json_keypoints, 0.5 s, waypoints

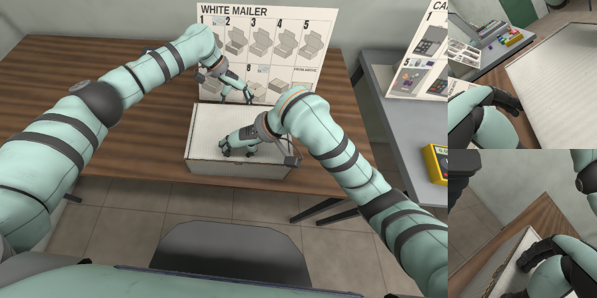R 356 -2 124, 5 2 -100, 0 100 2, 40, tips 13 13 105, 18 65 105, 4 66 106. L 541 18 95, -24 0 -97, -7 100 2, 68, tips 13 1 105, 17 -80 106, 3 -80 105. Base. Head 6 54. Camera 130 7 567, 47 6 -88, 10 -100 -1
{"right": {"points": [349.7, -4.7, 243.8, 356.2, -32.6, 123.4, 356.2, 27.7, 124.6], "thumb": [12.6, 12.8, 104.7], "index": [17.8, 65.5, 105.2], "middle": [3.5, 66.0, 105.8]}, "left": {"points": [570.1, 17.9, 211.7, 538.3, 61.8, 95.9, 544.6, -26.1, 94.4], "thumb": [12.6, 0.7, 104.7], "index": [17.3, -79.8, 105.6], "middle": [3.4, -80.2, 105.5]}, "base": [0.0, 0.0, 0.000], "head": [0.098, 0.949]}

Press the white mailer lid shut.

{"right": {"points": [349.7, -5.0, 247.7, 356.3, -33.2, 127.3, 356.3, 27.7, 128.4], "thumb": [12.7, 12.4, 104.2], "index": [17.9, 65.9, 105.7], "middle": [3.6, 66.1, 105.8]}, "left": {"points": [569.9, 17.8, 211.7, 538.1, 61.7, 96.0, 544.4, -25.9, 94.4], "thumb": [13.1, 0.9, 104.8], "index": [17.5, -79.8, 105.6], "middle": [3.4, -80.4, 105.5]}, "base": [0.1, 0.1, 0.000]}
